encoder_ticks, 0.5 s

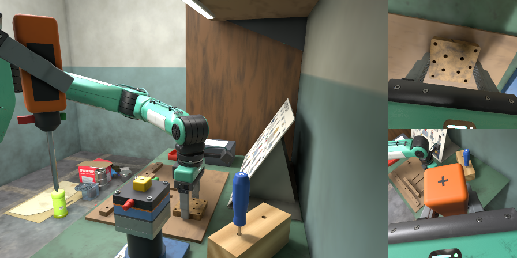R joints 117 75 -96 128 -86 50 -163, 538 -241 370, 61 53 -60, 66 -75 0, 42. L joints 73 17 -81 72 73 -89 42, 678 56 25, 0 1 -100, -22 -98 -1, 75. Torso joints 643. Base. Camera 736 -549 387, -8 97 -24, 100 8 1
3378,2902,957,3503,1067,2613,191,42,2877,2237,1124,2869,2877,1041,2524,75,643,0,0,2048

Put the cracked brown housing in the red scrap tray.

3379,2902,958,3504,1067,2614,193,32,2906,2281,1151,2929,2900,992,2533,65,643,0,0,2048
